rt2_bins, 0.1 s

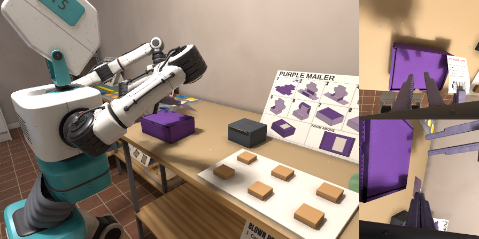R 495 -63 173, 91 4 -41, 41 2 91, 0. L 529 73 169, -17 -28 -95, 38 -90 19, 26. Base. Camera -133 -814 460, 60 72 -35, 74 -66 -8

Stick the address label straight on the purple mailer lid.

0 122 141 124 128 124 129 255 130 119 127 140 117 114 203 128 128 128
